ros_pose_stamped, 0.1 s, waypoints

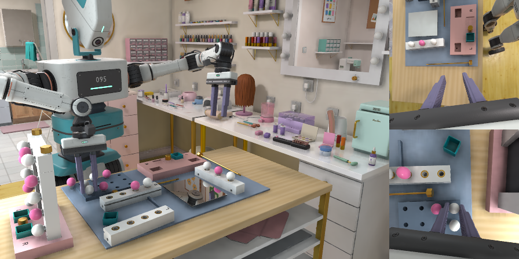R 396 -244 39, 16 -7 -98, -42 -91 0, 27. L 502 305 205, 9 -23 -97, -99 11 -11, 47. Base. Camera 1273 -780 503, -61 74 -27, 77 64 1
right_pose: {position: {x: 0.3964, y: -0.2445, z: 0.0391}, orientation: {x: 0.973, y: -0.216, z: 0.085, w: 0.017}}
right_gripper: {position: 0.0274}
left_pose: {position: {x: 0.5021, y: 0.3054, z: 0.2055}, orientation: {x: 0.656, y: -0.745, z: 0.116, w: 0.045}}
left_gripper: {position: 0.0468}
base: {forward: 0.0000, left: 0.0000, turn_left: 0.000}

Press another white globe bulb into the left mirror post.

right_pose: {position: {x: 0.4004, y: -0.2438, z: 0.0581}, orientation: {x: 0.972, y: -0.215, z: 0.087, w: 0.019}}
right_gripper: {position: 0.0000}
left_pose: {position: {x: 0.5020, y: 0.3055, z: 0.2054}, orientation: {x: 0.652, y: -0.748, z: 0.116, w: 0.048}}
left_gripper: {position: 0.0478}
base: {forward: -0.0001, left: -0.0001, turn_left: 0.000}
